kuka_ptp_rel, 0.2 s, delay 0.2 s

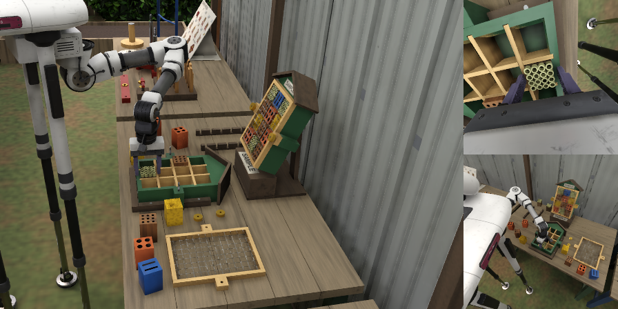R joints 5 100 100 135 90 75 -29, 353 -322 842, 0 0 -100, -94 34 0, 63. Torso joints 618. Base. Camera -198 -1605 1730, 49 71 -51, 84 -54 6

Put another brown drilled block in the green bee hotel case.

PTP_REL {A1 2.92, A2 0.80, A3 -2.26, A4 -2.56, A5 -2.75, A6 1.25, A7 -0.25}
